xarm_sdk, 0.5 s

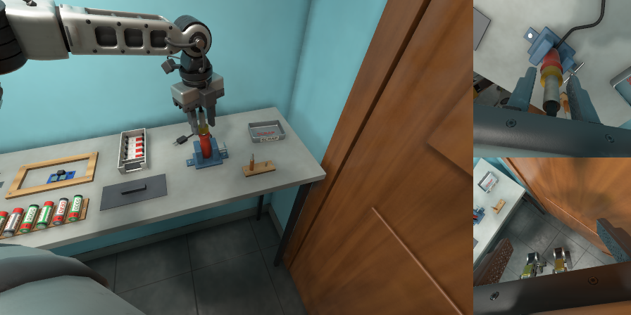R 253 -190 554, 50 0 -87, 0 -100 0, 110. L 484 305 128, 0 0 -100, 92 -38 0, 40. Base. Head 25 46. Camera 113 34 475, 63 30 -72, 43 -90 0
right.set_servo_cartesian([252.9, -190.3, 553.7, -179.8, -30.0, -0.1])
right.set_gripper_position(850)
left.set_servo_cartesian([483.6, 304.8, 128.2, 180.0, -0.3, 67.7])
left.set_gripper_position(313)
base.move(0.0, 0.0, 0.0)
head.move(25.4, 45.9)

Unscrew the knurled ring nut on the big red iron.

right.set_servo_cartesian([253.0, -190.5, 553.5, -179.8, -30.0, -0.1])
left.set_servo_cartesian([483.5, 305.3, 128.8, 179.9, -0.1, 13.4])
left.set_gripper_position(4)
base.move(-0.1, 0.0, 0.0)
